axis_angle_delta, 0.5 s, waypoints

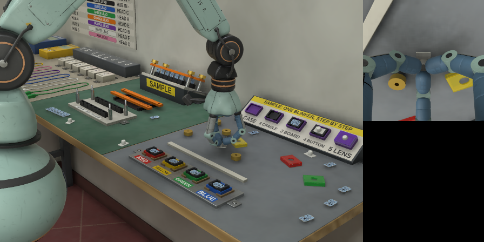R 443 -164 824, 0 0 -100, 99 16 0, 6, tips 0 -12 132, 10 6 132, -9 5 132. Base. Camera -369 -965 1327, 60 71 -36, 76 -65 0

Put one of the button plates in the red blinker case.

position: -8.5 4.5 2.8; rotation: 0.16 0.04 -0.99 22.1; gripper: 0.0; thumb: 0.0 0.3 -0.1; index: -0.3 -0.2 -0.2; middle: 0.3 -0.2 -0.2
